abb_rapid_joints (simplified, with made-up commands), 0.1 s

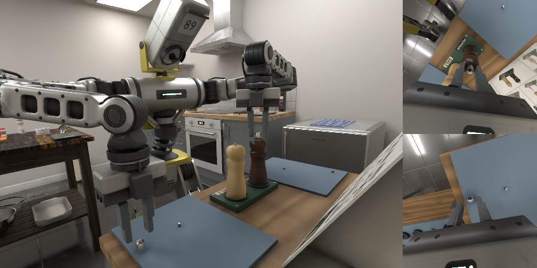R joints 97 56 -104 104 -89 81 -138, 439 -260 49, 0 0 -100, -11 99 0, 30. L joints 97 33 -81 106 -81 100 -164, 406 105 169, 0 0 -100, 84 54 0, 25. Torso joints 384. Base. Camera 792 -356 284, -81 56 -19, 58 81 -5
T_ROB_R: MoveAbsJ [96.8,55.6,-104.3,104.1,-88.5,80.7,-138.4], v10, fine, tool0;
T_ROB_R: g_MoveTo 30.3;
T_ROB_L: MoveAbsJ [97.0,33.5,-81.3,105.6,-80.7,100.4,-163.6], v10, fine, tool0;
T_ROB_L: g_MoveTo 25.0;
Set_torso [384.1];
Set_base [0.0,0.0,0.0];

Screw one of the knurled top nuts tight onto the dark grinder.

T_ROB_L: MoveAbsJ [97.3,33.5,-81.7,105.4,-80.6,100.1,-152.3], v20, fine, tool0;
Set_base [0.1,0.0,0.0];
